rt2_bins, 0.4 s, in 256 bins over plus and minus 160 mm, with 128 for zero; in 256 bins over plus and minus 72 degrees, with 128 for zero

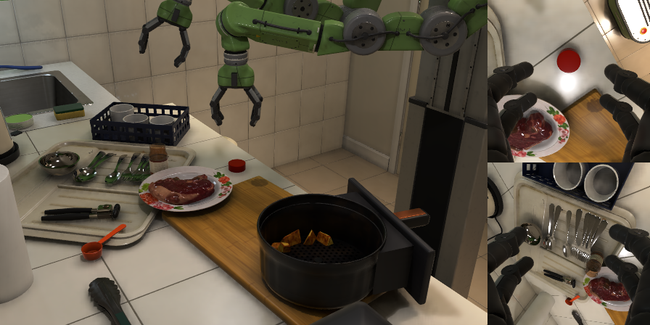R 652 -411 283, 38 -14 -91, -82 41 -41, 82, tips 18 -49 146, 18 49 147, -18 49 147, -18 -49 147. L 542 -192 142, 0 0 -100, -80 60 0, 71, tips 18 44 147, 18 -44 147, -18 -44 147, -18 44 147. Camera 1182 883 622, -47 -77 -44, -85 53 -1

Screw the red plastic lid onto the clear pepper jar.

0 128 128 92 128 128 128 88 128 128 128 128 128 128 128 128 128 128 128 128 128 128 92 128 128 128 110 128 128 128 128 128 128 128 128 128 128 128 128
